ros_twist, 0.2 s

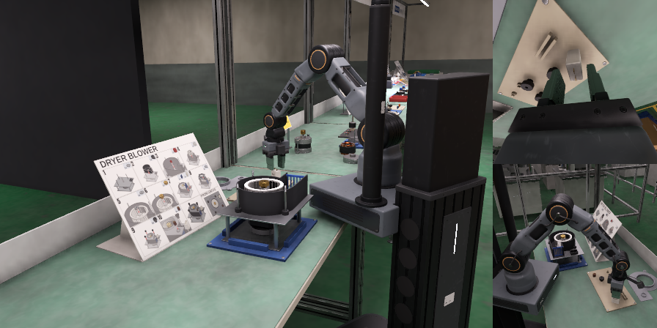R 516 89 77, 0 0 -100, -7 -100 0, 39. Base. Camera -864 1072 550, 82 -50 -26, -53 -85 -3

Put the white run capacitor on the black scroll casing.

twist: {linear: {x: -0.001, y: 0.002, z: -0.079}, angular: {x: 0.03, y: 0.02, z: -0.04}}
gripper: {position: 0.039}
cmd_vel: {linear: {x: 0.000, y: 0.000}, angular: {z: 0.00}}
